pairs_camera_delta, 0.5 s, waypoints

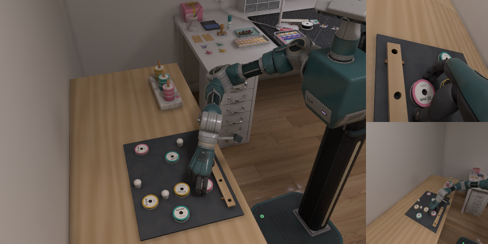R 80 219 1168, 3 77 64, -34 61 -72, 63, tips 15 8 124, 24 86 125, 6 85 125, -10 40 66, -22 40 59. Base. Camera 948, -3 -76 -64

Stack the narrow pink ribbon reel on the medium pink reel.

position x=+0 y=+3 z=+1 grip=-10 thumb thumb_x=+0 thumb_y=+5 thumb_z=+0 index index_x=+0 index_y=-5 index_z=+0 middle middle_x=+0 middle_y=-5 middle_z=+0 ring ring_x=+0 ring_y=+0 ring_z=-1 little little_x=+0 little_y=+0 little_z=+0 | base forward=+0 left=+0 turn_left=+0.0
